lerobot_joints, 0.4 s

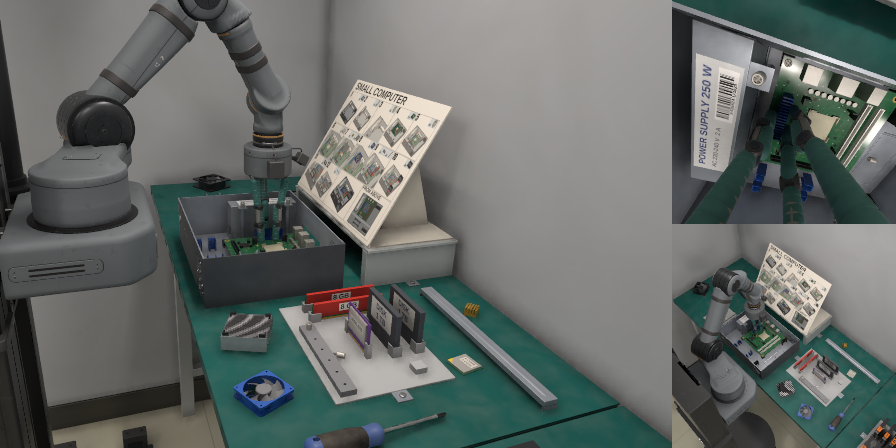R joints -80 66 34 117 -8 34 126, 411 238 34, 0 0 -100, 86 -51 0, 21. Torso joints 718. Base. Camera 102 -867 491, 37 86 -35, 93 -37 5
{"j1.pos": -80.5, "j2.pos": 66.3, "j3.pos": 33.8, "j4.pos": 116.5, "j5.pos": -8.4, "j6.pos": 34.4, "j7.pos": 125.5, "grip.pos": 17, "t1.pos": 717.6, "forward.pos": 0.0, "left.pos": 0.0, "turn_left.pos": 0.0}

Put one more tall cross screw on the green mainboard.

{"j1.pos": -80.4, "j2.pos": 66.1, "j3.pos": 33.0, "j4.pos": 116.5, "j5.pos": -9.1, "j6.pos": 35.2, "j7.pos": 125.9, "grip.pos": 0, "t1.pos": 717.8, "forward.pos": 0.0, "left.pos": 0.1, "turn_left.pos": 0.0}
